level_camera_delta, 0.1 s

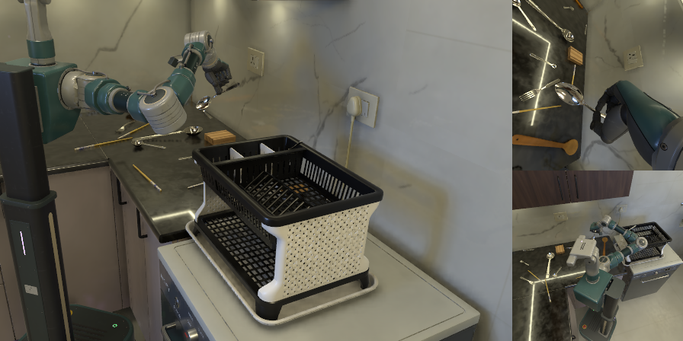R -97 437 1588, 39 92 0, 2 -1 100, 0, tips 18 37 106, 19 51 107, 7 45 63, -10 43 56, -22 42 51. Base. Camera 761, 2 41 91, 100 -4 0

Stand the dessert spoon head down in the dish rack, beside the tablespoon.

R530476449498514491500t501506497i500498499m500500500r500500500l501499501 B500500500
